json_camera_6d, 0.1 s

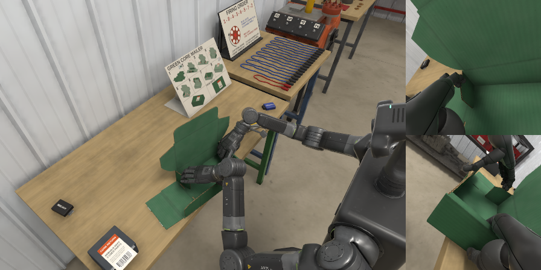R 122 107 1266, -9 73 68, -73 41 -54, 3, tips 16 48 122, 21 66 125, 4 66 124, -13 66 122, -28 67 110. L 5 188 1124, -2 57 82, 96 24 -15, 96, tips 14 36 106, 21 -130 107, 4 -130 109, -13 -131 104, -30 -124 84. Base. Camera 1796, 0 -71 -71
{"right": {"position": [0.122, 0.107, 1.266], "rotation": [0.672, 0.546, -0.500, -0.735, 0.411, -0.540], "gripper": 0.003, "thumb": [0.016, 0.048, 0.122], "index": [0.021, 0.066, 0.125], "middle": [0.004, 0.066, 0.124], "ring": [-0.013, 0.066, 0.122], "little": [-0.028, 0.067, 0.110]}, "left": {"position": [0.005, 0.188, 1.124], "rotation": [0.288, -0.782, 0.553, 0.958, 0.245, -0.152], "gripper": 0.096, "thumb": [0.014, 0.036, 0.106], "index": [0.021, -0.130, 0.107], "middle": [0.004, -0.130, 0.109], "ring": [-0.013, -0.131, 0.104], "little": [-0.030, -0.124, 0.084]}, "base": [0.000, 0.000, 0.000]}

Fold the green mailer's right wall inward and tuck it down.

{"right": {"position": [0.124, 0.103, 1.266], "rotation": [0.662, 0.556, -0.503, -0.726, 0.311, -0.613], "gripper": 0.000, "thumb": [0.021, 0.080, 0.101], "index": [0.020, 0.046, 0.118], "middle": [0.004, 0.057, 0.121], "ring": [-0.012, 0.060, 0.120], "little": [-0.028, 0.063, 0.109]}, "left": {"position": [0.006, 0.192, 1.128], "rotation": [0.280, -0.782, 0.557, 0.960, 0.229, -0.161], "gripper": 0.096, "thumb": [0.015, 0.035, 0.108], "index": [0.021, -0.130, 0.108], "middle": [0.003, -0.123, 0.112], "ring": [-0.013, -0.130, 0.105], "little": [-0.031, -0.125, 0.083]}, "base": [0.000, 0.000, -0.001]}
